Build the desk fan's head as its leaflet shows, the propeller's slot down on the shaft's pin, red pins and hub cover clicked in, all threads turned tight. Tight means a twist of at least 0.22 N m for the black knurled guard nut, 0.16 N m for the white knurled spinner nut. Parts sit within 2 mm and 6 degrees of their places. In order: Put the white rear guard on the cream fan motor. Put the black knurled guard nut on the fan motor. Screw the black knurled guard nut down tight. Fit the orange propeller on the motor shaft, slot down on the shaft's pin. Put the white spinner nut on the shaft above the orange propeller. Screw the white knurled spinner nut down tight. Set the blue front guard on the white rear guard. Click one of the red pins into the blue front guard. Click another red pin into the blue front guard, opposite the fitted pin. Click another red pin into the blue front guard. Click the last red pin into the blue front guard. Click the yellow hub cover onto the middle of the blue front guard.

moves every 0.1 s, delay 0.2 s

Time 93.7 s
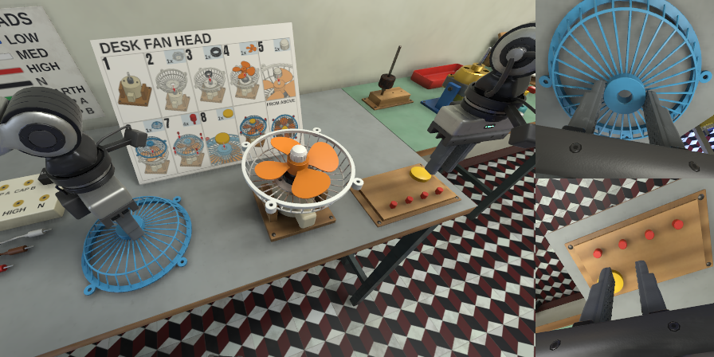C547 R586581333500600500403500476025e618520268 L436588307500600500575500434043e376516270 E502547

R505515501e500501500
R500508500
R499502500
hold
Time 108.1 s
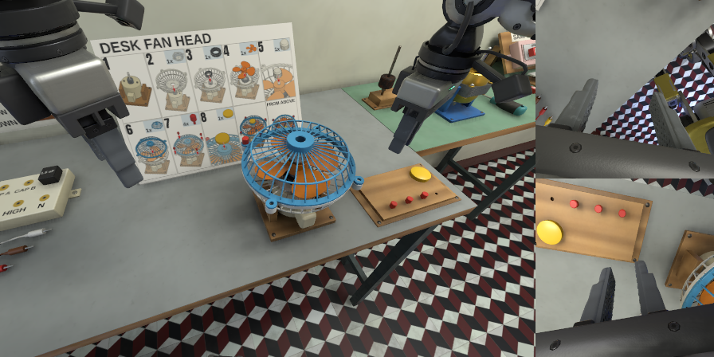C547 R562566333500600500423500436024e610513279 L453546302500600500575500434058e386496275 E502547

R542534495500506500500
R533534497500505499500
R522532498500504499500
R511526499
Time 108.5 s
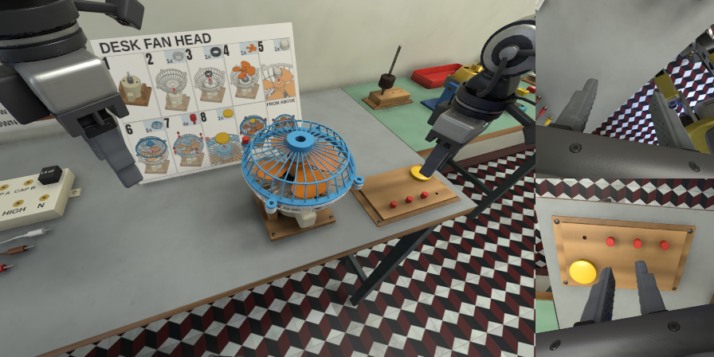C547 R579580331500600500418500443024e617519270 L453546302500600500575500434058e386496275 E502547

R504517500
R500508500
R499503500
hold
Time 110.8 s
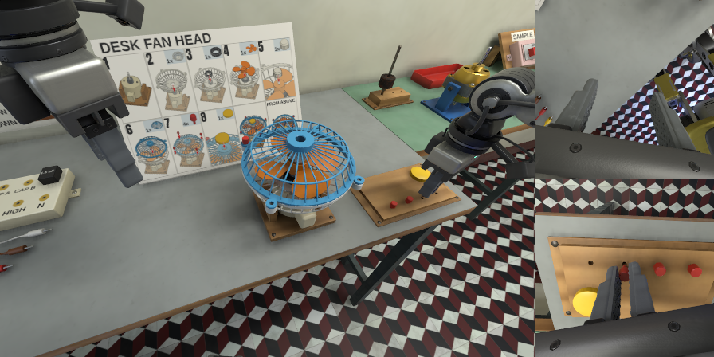C547 R581591330500600500417500444011e618523269 L453546302500600500575500434058e386496275 E502547

R467468489499490500500
R463468486499487500500
R462469486500486501500
R462469486500485501500
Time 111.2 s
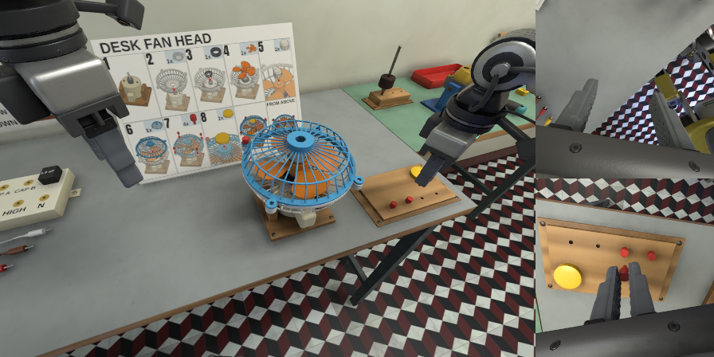C547 R570578326501600500425500434011e617518271 L453546302500600500575500434058e386496275 E502547

R461470486499485500500
R459472487499486500500
R458474488500487500500
R461480488500489501500e480484517
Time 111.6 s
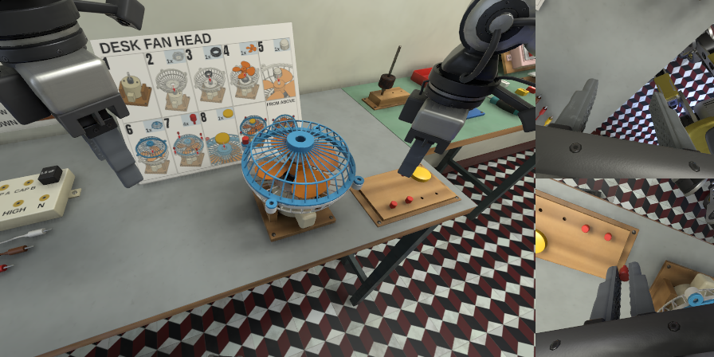C547 R551563320500600500443500418011e610511278 L453546301500600500575500434058e386496275 E502547

R465487490500492501500
R473495493500495501500
R482502496500497500500
R491508498
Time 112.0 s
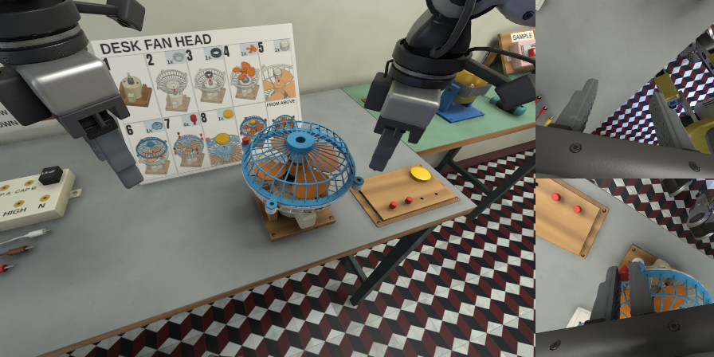C547 R538557316500600500453500412011e604506283 L453546302500600500575500434058e386496275 E502547

R497511499500499500500
R500508500
hold
hold
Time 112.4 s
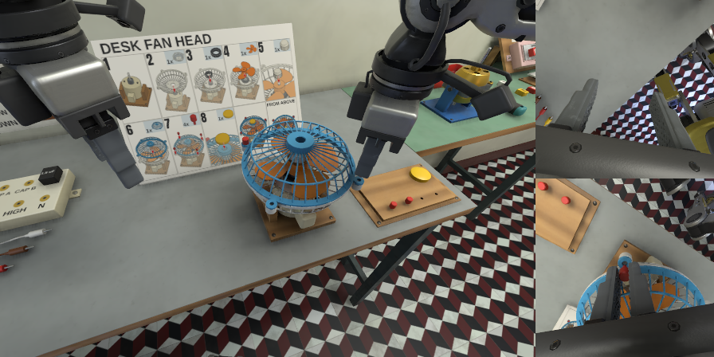C547 R534561315500600500456500410011e600507286 L453546301500600500575500434058e386496275 E502547

hold
R500501500
R500502500
R500504500
R500504500
R500506500
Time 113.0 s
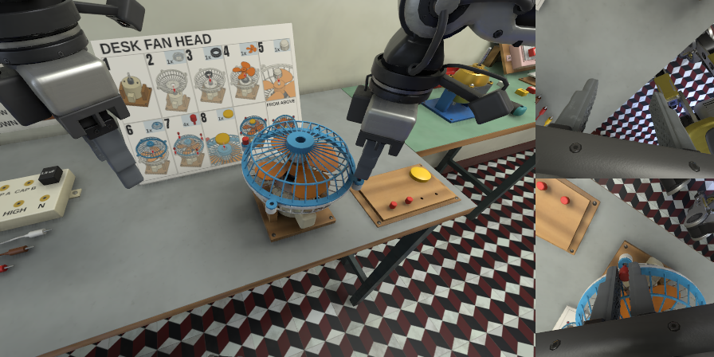C547 R534561315500600500455500410011e601507286 L453546301500600500575500434058e386496275 E502547

R499507499
R500509499
R500512500
R500514500
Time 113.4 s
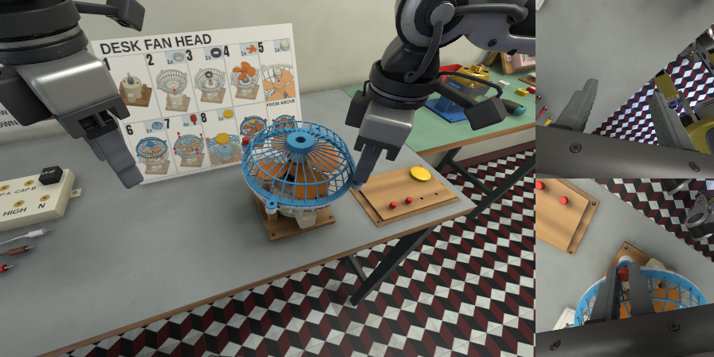C547 R534563315500600500455500411011e601508287 L453546302500600500575500434058e386496275 E502547

R500516500
R500516500
hold
R500508500
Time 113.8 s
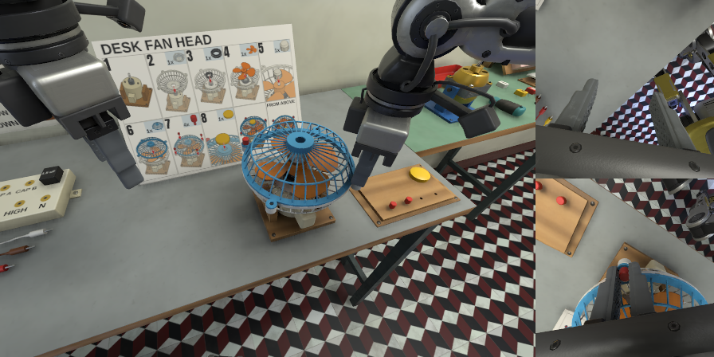C547 R534565315500600501455501411011e601509287 L453546302500600500575500434058e386496275 E502547

R500504500
R500501500
R500499500
hold
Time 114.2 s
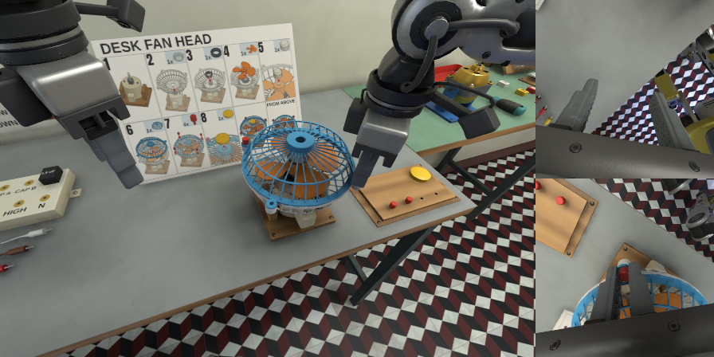C547 R534565315500600501455500411011e601509287 L453546302500600500575500434058e386496275 E502547

hold
R500499500500500500513
R500500500
hold
hold
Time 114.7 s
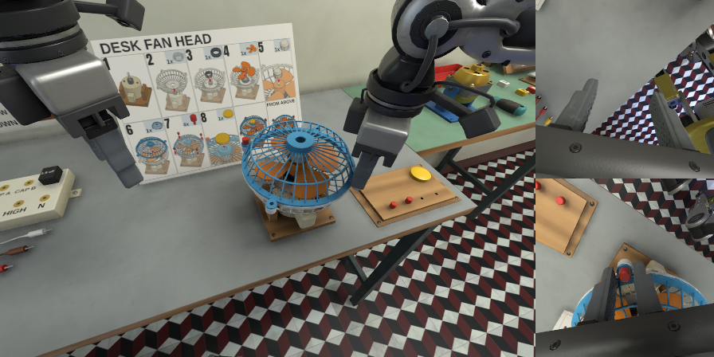C547 R534565315500600500455500411024e601509287 L453546302500600500575500434058e386496275 E502547

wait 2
R500492500
R502484500
R511484501500497500500
R524491502499494500500e515498485
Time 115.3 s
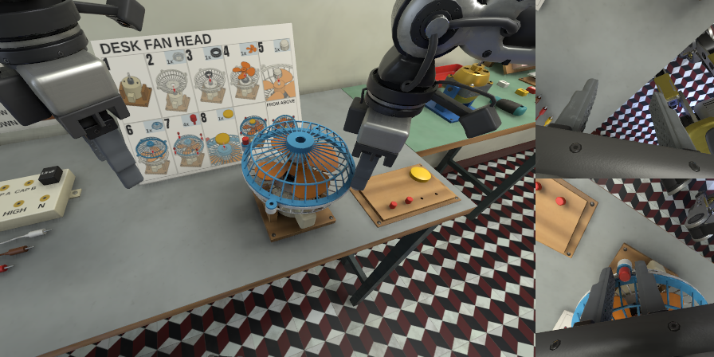C547 R534564315500600500455500411024e601509286 L453546301500600500575500434058e386496275 E502547

R537504507499490500500
R544516511500486500500
R545527515500482500500
R542533517500480500500
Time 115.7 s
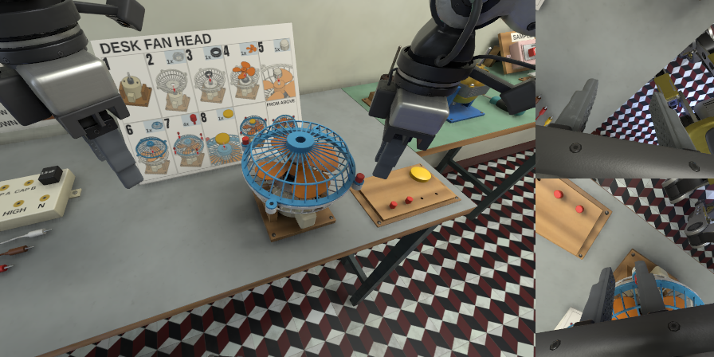C547 R546561317500600500466499406024e609511279 L453546301500600500575500434058e386496275 E502547

R540536518500480499500
R538535518501482499500
R532534514501486500500
R524531509500490500500
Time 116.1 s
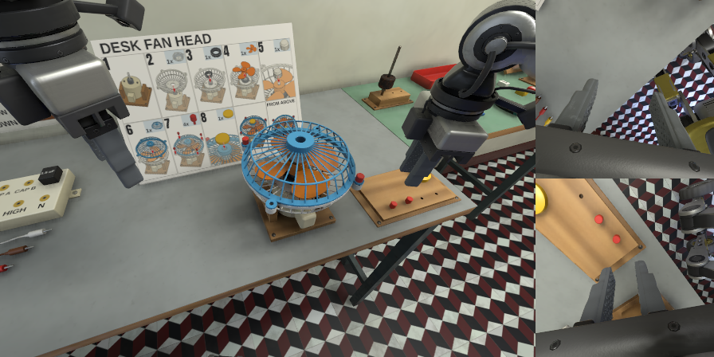C547 R562573323500600499490499401024e614517274 L453546301500600500575500434058e386496275 E502547

R514524505500494500500
R505517502e500502500
R500509500
hold
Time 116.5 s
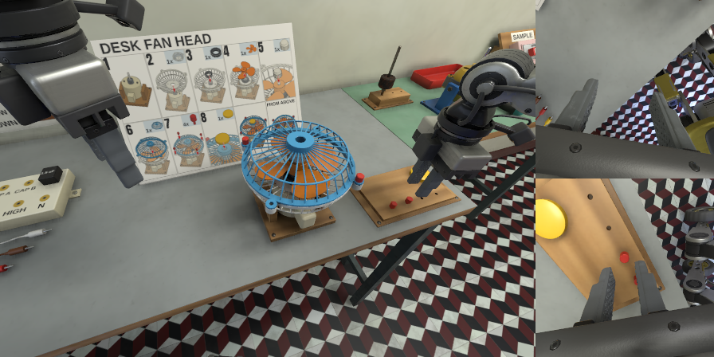C547 R572587327500600499506499400024e616523271 L453546301500600500575500434058e386496275 E502547

hold
hold
hold
R500509500
R500517499
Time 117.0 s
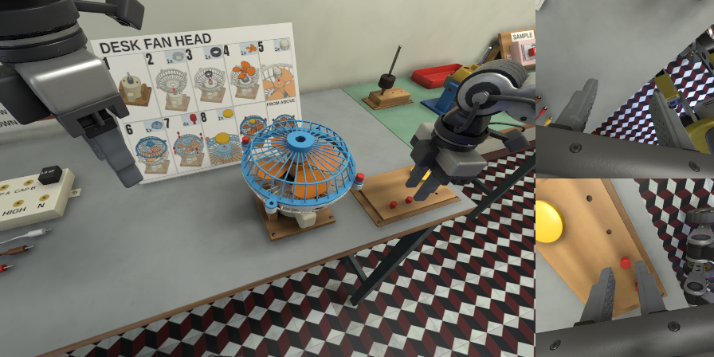C547 R572588327500600500506500400024e616522271 L453546302500600500575500434058e386496275 E502547

R500517499
R500512500
R500507500
hold
